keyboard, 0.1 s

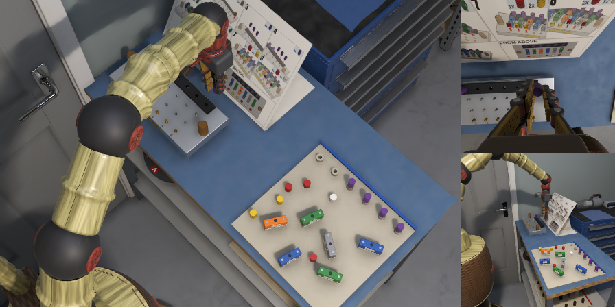R -78 1509 843, 1 100 0, 68 -1 -73, 14. Camera 1658, -3 92 40, 100 3 0

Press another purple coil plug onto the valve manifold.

> a18 w14 x14
